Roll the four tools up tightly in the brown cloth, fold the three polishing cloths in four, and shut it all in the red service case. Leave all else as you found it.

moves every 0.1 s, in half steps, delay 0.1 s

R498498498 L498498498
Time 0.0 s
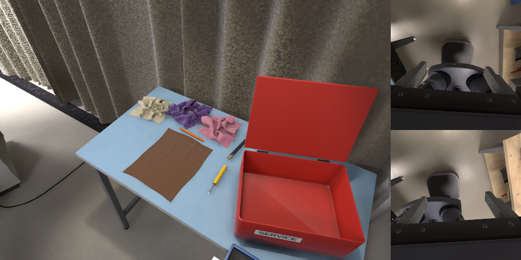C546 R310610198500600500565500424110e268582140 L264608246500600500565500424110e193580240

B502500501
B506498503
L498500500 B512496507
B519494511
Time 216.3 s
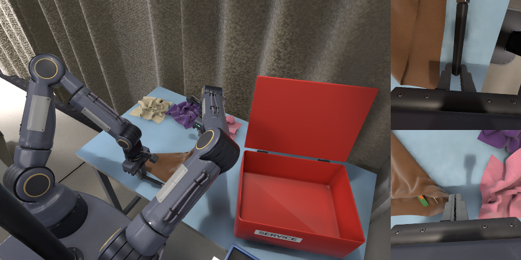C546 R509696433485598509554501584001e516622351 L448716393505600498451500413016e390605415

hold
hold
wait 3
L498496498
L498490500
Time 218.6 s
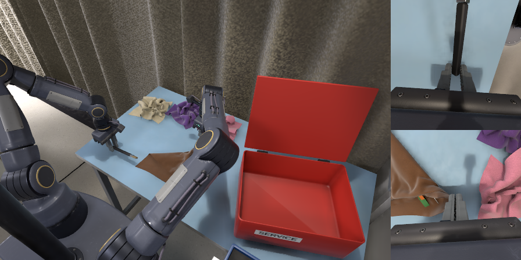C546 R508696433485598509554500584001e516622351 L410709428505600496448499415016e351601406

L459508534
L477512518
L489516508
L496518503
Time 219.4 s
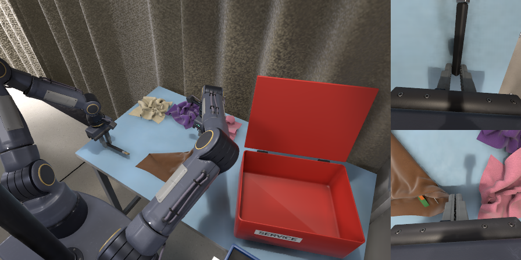C546 R508696433485598509554500584001e516622351 L403716435505600496447499415016e350604409

hold
L500500498
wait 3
L500500498500500500514
hold
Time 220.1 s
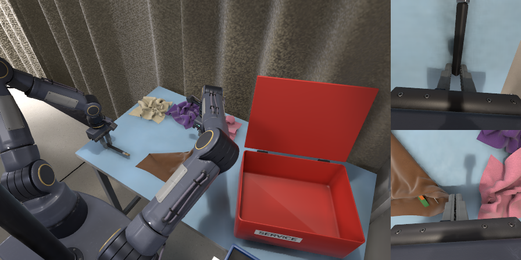C546 R508696433485598509554500584001e516622351 L403717435504600497447499415016e350604409

hold
hold
hold
hold
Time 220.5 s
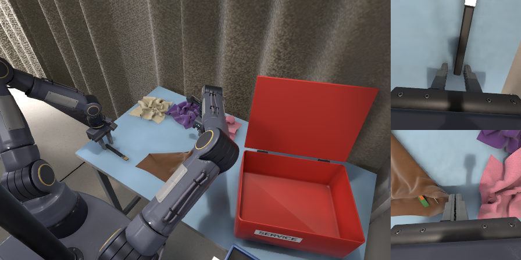C546 R508696433485598509554500584001e516622351 L403717435504600496447499415030e350605409

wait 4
L502498498
hold
hold
hold
L502492498
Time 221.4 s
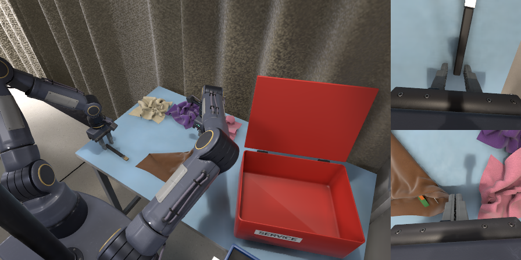C546 R508696433485598509554500584001e516622351 L403717435504600497447499415030e350604409

L501484496
L503472495502500500500
L503464495
R502498498 L508458497
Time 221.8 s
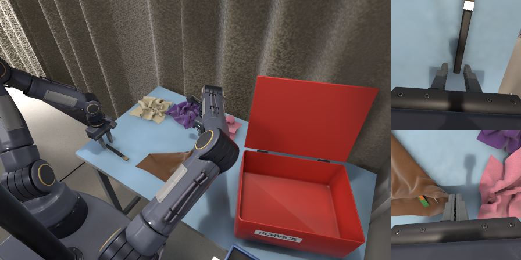C546 R508696433485598509554500584001e516622351 L404712435505600497447500415030e350602406

L513458496500502500504
R504500497 L529462491e503492495
R508500497 L548470485500500498506
R510500498502500500500 L568478480497500496500
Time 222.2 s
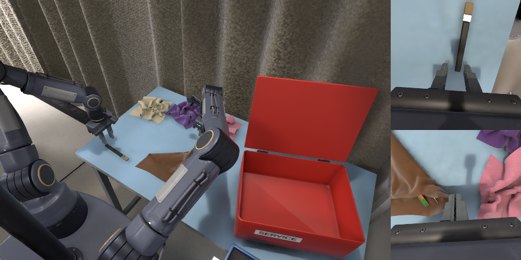C546 R509696433485598509553500584001e516622351 L409704433505600497447500415030e351599404

R510502496 L581482476497500494509
R511502496 L589484476497500494500
R511500496 L589486474497500494500
R511500496500500502500 L591484476497500494500
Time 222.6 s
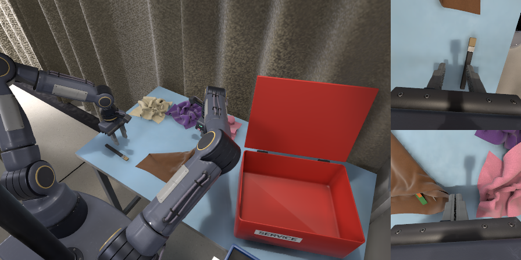C546 R512697433485598510553500585001e517623350 L427701429508600495447500415039e359602410

R510502496 L589484474497500494505
R511502496 L589486474497500494500
R511502496 L589486474497500494500
R511502496502500502500 L589484476497500494500e557524527
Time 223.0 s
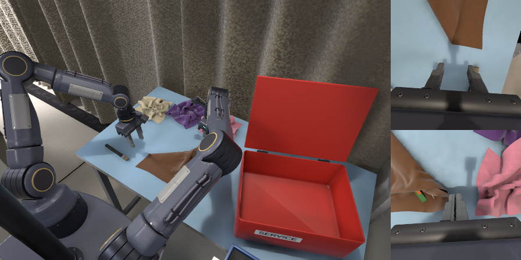C546 R514697433484598510553500585001e518624350 L445699424512599493447500415044e370604415

R510502496 L591484476497500494505
R510500496 L589486476
R510500498 L585486477499500494500
R511502496 L585486477497500494500
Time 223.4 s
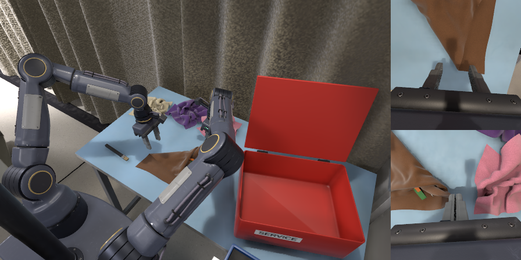C546 R516698432483598511553500585001e519624349 L464696420514599491447500415049e383608419

R510502496 L577486478497500494500
R508500497500500502500 L558490482
L538492487499500496500
R502498498 L517496495
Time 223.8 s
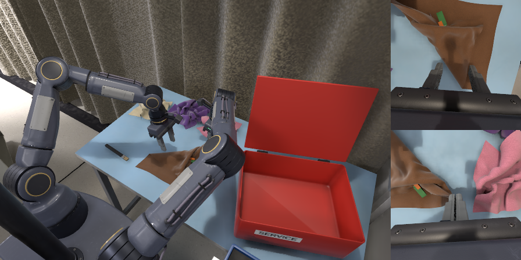C546 R518698432482598511553500585001e519625349 L476694416516598490447500415049e391611419

hold
hold
L498498498
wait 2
L503502491500500500492
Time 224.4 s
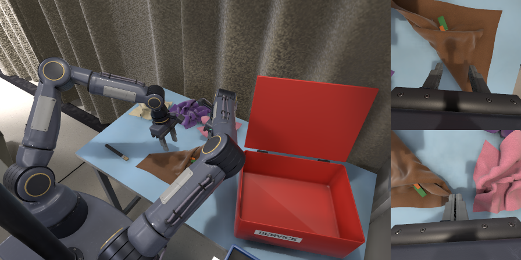C546 R518698432482598511553500585001e519625349 L477693416518598489447500415049e392611419

L509506484500498500484
L517512471500496500500
L525518459500494500475
L535524445500494500500e544512494
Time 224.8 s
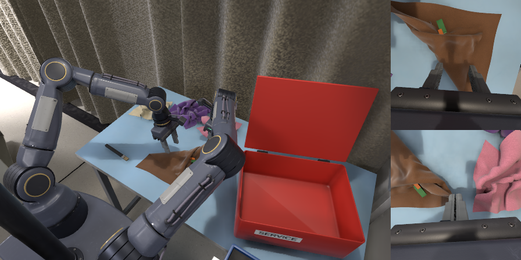C546 R518698432482598511553500585001e519625349 L480695412518598489448500414041e397612418

L540528440500492500500
L542532438500492500500
L537532443500492500500
L528536452500494500500
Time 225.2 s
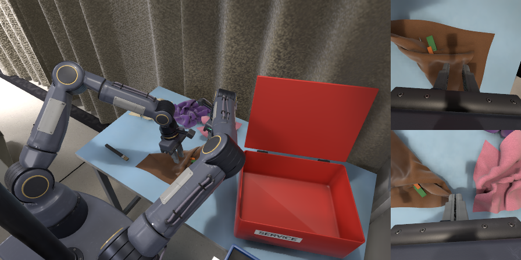C546 R518698432482598511553500585001e519625349 L487701402518598490452500412024e405613416

L522538464500496498500
L516538475
L507534484
L503524491
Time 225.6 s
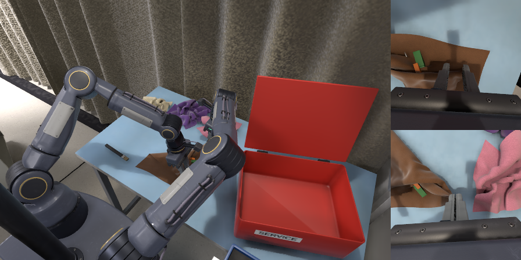C546 R518698432482598511553500585001e519625349 L493710394519598491455500411024e414617414

L501514494
L500506498
hold
hold
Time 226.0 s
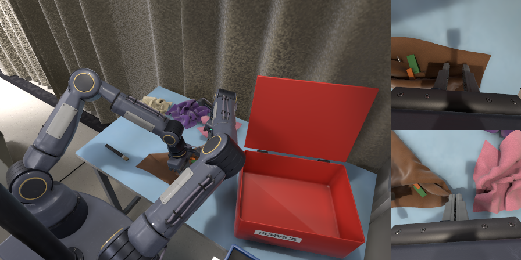C546 R518698432482598511553500585001e519625349 L494713393519598491455500411024e415618414

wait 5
L496502501
L496504501
L496510503500498500500
L496512503
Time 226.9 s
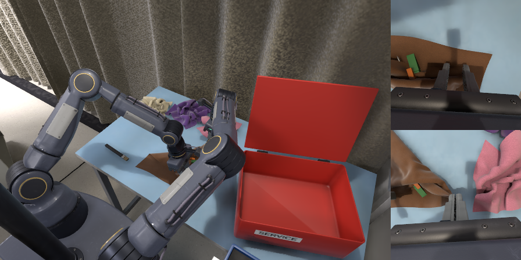C546 R518698432482598511553500585001e519625349 L493713393519598491455500411024e415618414

L496510503
L496506501
hold
L498500498
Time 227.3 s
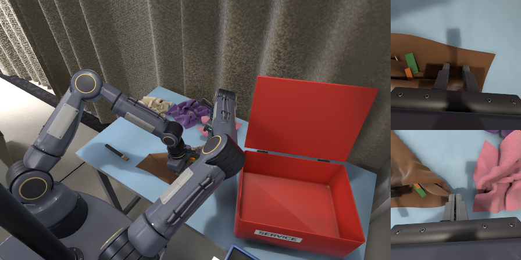C546 R518698432482598511553500585001e519625349 L493716394519598491456500410024e416619415

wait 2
L498500498
hold
L500502498
hold
L500502498
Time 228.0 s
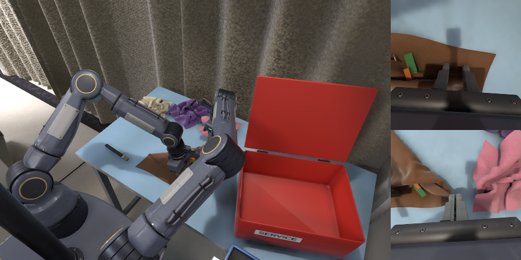C546 R518698432482598511553500585001e519625349 L493716394519598491456500410024e416619415

hold
L498502498500500500496
hold
L498502498500500500493
L497502496
L495502497500500500495
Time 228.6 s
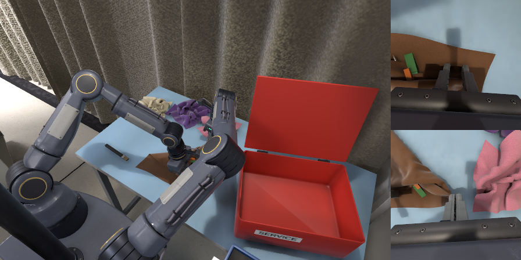C546 R518698432482598511553500585001e519625349 L493716394519598491456500410017e416619414

L495500497
L495502497500500500497
hold
L497500496500500500497
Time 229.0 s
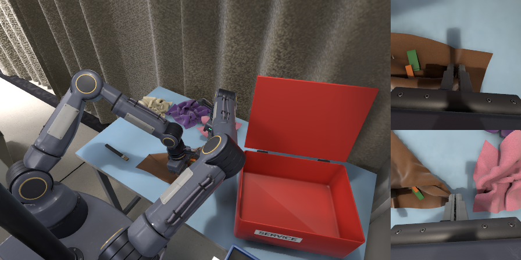C546 R518698432482598511553500585001e519625349 L493716393519598491456500410009e416619414

L497500496
L497502496500500500497
L495502497
L495500497
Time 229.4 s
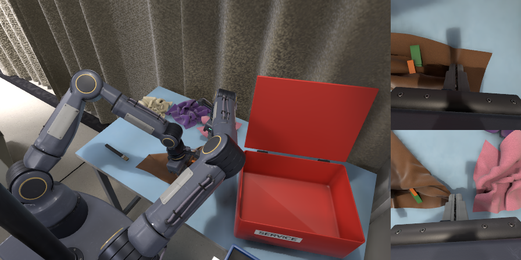C546 R518698432482598511553500585001e519625349 L493716393519598491456500410002e416619414

hold
hold
L498502498
hold
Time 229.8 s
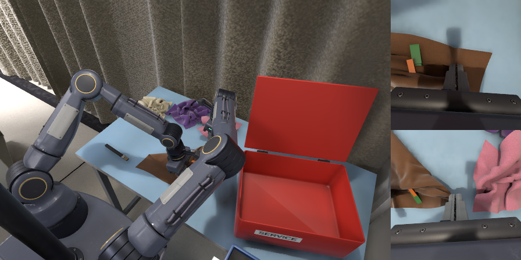C546 R518698432482598511553500585001e519625349 L492716393519598491456500410002e416619414

hold
hold
L498496498
L496490501
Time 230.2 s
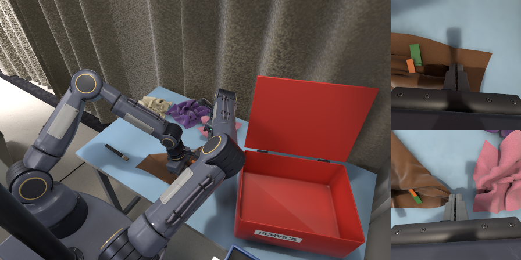C546 R518698432482598511553500585001e519625349 L492716393519598491456500410002e416618414

L497482505
R500498498 L495472509
L494462513
R502498498 L493458516
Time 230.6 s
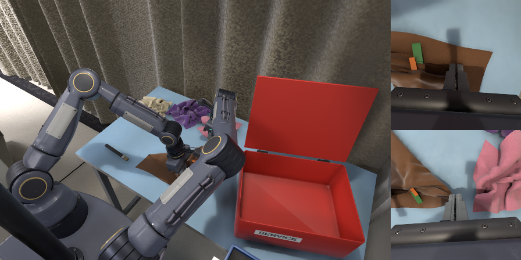C546 R518698432482598511553500585001e520625349 L492712394519598491456500410002e413616414

R502498498 L491458518502502500500
R501498496502502498500 L488458522502504502500
R501498496 L485462531500506502500
R503496495 L484466537500506502500
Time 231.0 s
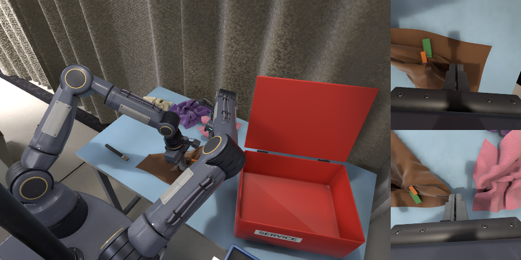C546 R519698432483598512554499584001e520625348 L490704398518598491454500411002e408613415

R503496495 L483468542500508500500
R501496494 L481470544502510502500
R501496494 L482472546502510502500
R503496493 L482472548502510502500
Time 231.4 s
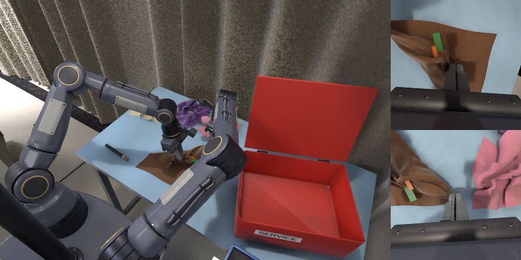C546 R520698431483598512554499584001e520624347 L487698407516598491449500414002e403613417

R503496493 L480472548500510502500
R503496493 L480470546500510502500
R503496493 L482474546502510502500
R503496493 L484478547504510501500
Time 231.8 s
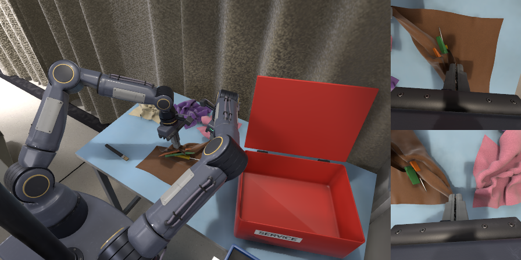C546 R521697430483598512554499584001e521624346 L483692417515598490443500418002e399613419

R501496494500500498500 L485486551504510501500
R501498496 L487492553504510501500
R501498496499500496500 L491500554506510501500
R503498495501500494500 L492506556508510501500e499524516
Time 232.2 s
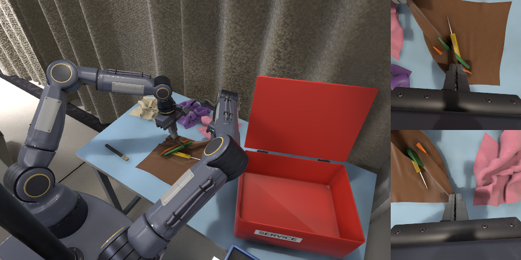C546 R521697429484598511554499584001e521623346 L480690428513599492437502422002e397615420

R503498495501500494500 L492510556508510499500e499524518
R501498496501500496500e504502497 L490510557508510499500
R503498495501500496500 L492508558508510501500
R503498493501500494500 L491508554508510501500
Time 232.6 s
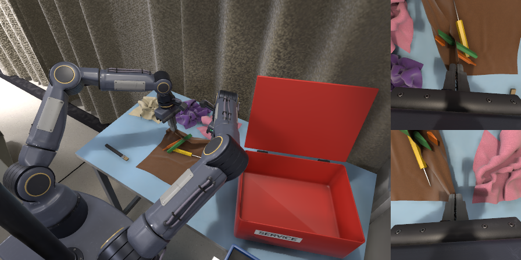C546 R522697429487598512554497584001e521622345 L479691438513599495433505426002e397618423

R501498494 L492506550506510501500
R499498496499500496500 L493504542506508501500
R504498497 L495504531
L493502519504502499500
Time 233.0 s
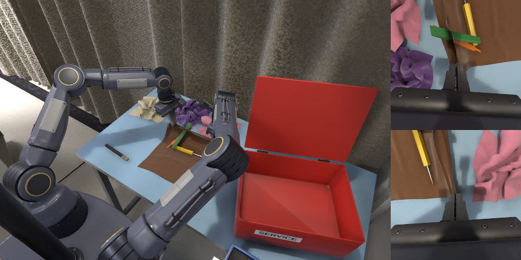C546 R522697428490599512553495584001e520621344 L478693450512599499427508432002e398622425

R503500495500500498500 L494500511
hold
hold
hold
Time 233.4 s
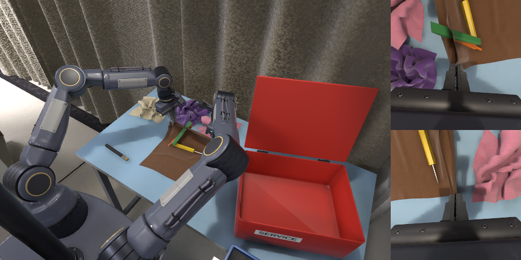C546 R522697428490599512553495585001e520621344 L478694451513599499427509432002e398622425

R508502497499502496500 L496502503502500502500
R508506501501502496500 L497508507502502502500
R511514506503500495500 L502518514504504499500
R512522508505500493500 L505526519504506499500
R514528512505502493500 L510534523504508499500
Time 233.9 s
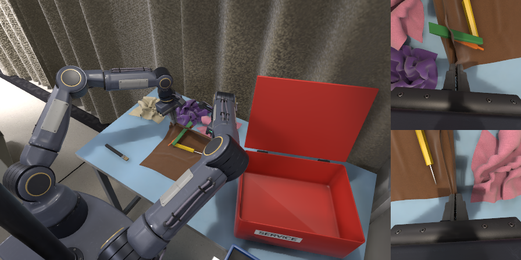C546 R523699429492599514553492584001e520622345 L479696453514599500425511434002e399625426

R513530514507502493500 L510538525506510499500
R513532514507500493500 L510542525506510499500
R510532510505500493500 L508542523504510499500
R510530508503500495500 L508542521502508500500
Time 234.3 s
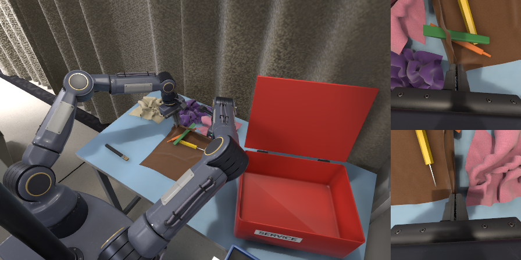C546 R525705433496598519553486584001e521625347 L482704458515599502421513440002e403631428

R507528507503500495500 L505540519502508502500
R507524503 L505534517504506501500
R506522501 L502528514504506501500
R506514501502502498500 L502518510502504502500
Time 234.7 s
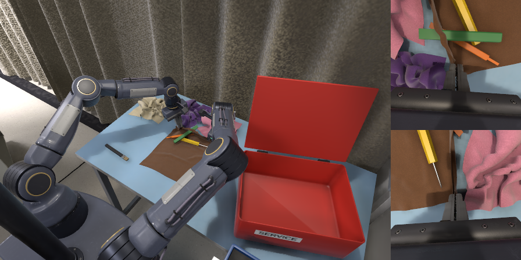C546 R526711435497598521553483583001e521628348 L484712462515599502418513445002e406636429

R504510499 L499512506
R504504497
L496500503502500500500
hold
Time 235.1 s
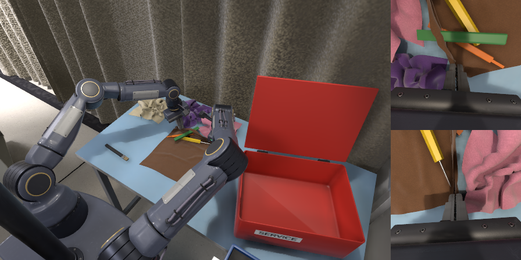C546 R526713435498598522553483583001e521628349 L485715463515599502417513446002e407638429

hold
hold
L498498498500500500500
hold
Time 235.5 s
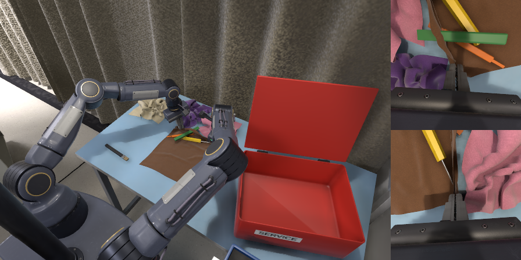C546 R526713435498598522553482583001e521628349 L485714463515599502417514447002e407638429

hold
hold
hold
L496498501500500500520
hold
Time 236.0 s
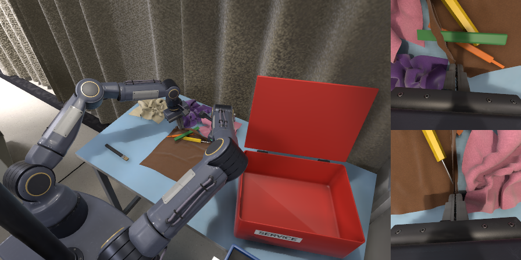C546 R526713435498598522553482583001e521628349 L485714463515599502417514447002e407638429

hold
hold
hold
L499498496
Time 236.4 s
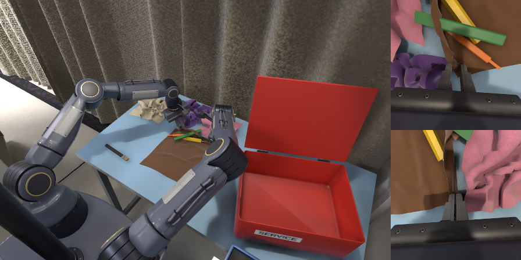C546 R527713435498598522553483583001e521628349 L485715463515599502417514447022e406638429

hold
hold
hold
hold
L496494499500498502503
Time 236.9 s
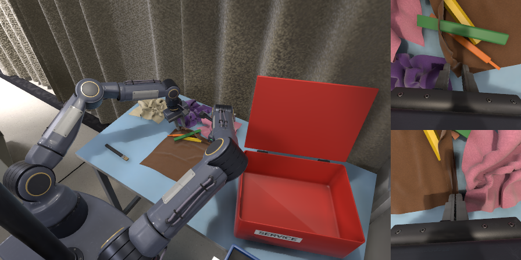C546 R527713435498598522553483583001e521628349 L485715463515599502416514447022e407638429

L494488499500498502505
L493480497
L493474495500494500507
L493468493500486500500
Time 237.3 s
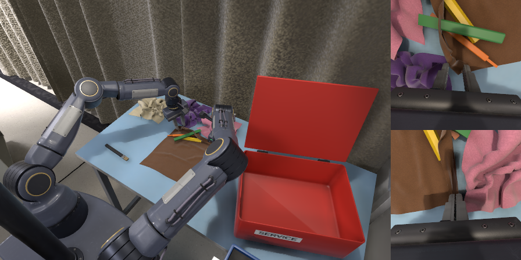C546 R527713435498598522553483583001e521628349 L484712463514599502417513446029e406637429

L494468491500480500500
L494470489500474502500
L496474487498466502503
L495476485498462502500
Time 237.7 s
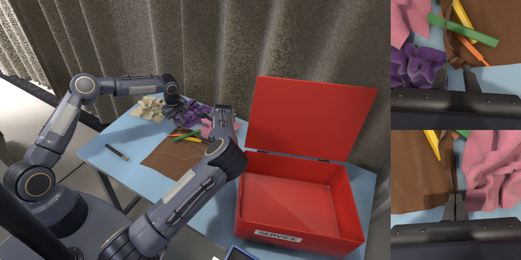C546 R527713435498598522553483583001e521628349 L483705461513599504429512431032e405630427

L496478487498460502500
L494476487498462502500
L495476485498462502504
L494476487498462502500
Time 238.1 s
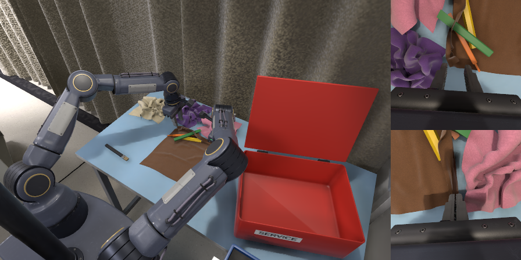C546 R527713435498598522553483583001e521628349 L482701458510599506448511415036e406627425

L496478487498462502500
L496480487498466502500
L496482489500470500500
L496486490500480500500
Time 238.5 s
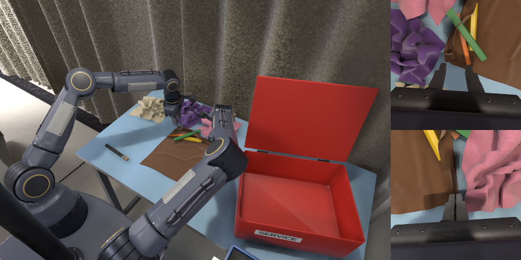C546 R527713435498598522553483583001e521628349 L482697456507599507471509405036e407623422

L497492494500486500500
hold
hold
hold
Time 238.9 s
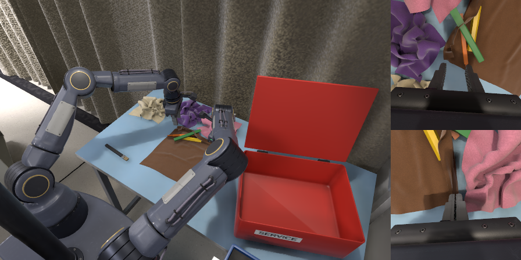C546 R527713435498598522553483583001e521628349 L481696455506599508480509403036e407621421

hold
L499500494498496500497
L499502492498490500496
L498504488498482500500e507508503
L497508484496476503500
L499512480494468503500
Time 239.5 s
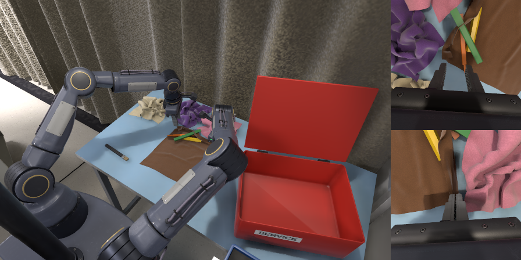C546 R527713435498598522553483583001e521628349 L481697454505600507488508401036e407621421

L500512476494462501500
L499514474494460501500
L497514474494460503494
L498514476494462503500
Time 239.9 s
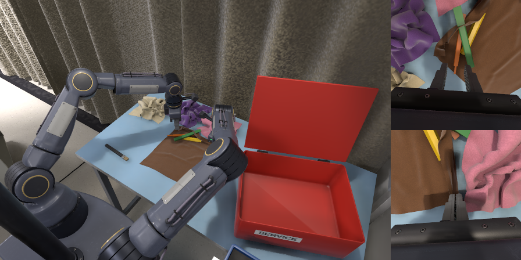C546 R527713435498598522553483583001e521628349 L482700449502600504515503401026e410621419

L498514476494462501500
L500516476496466501500
L498518478496474501500
L499520480498484500500
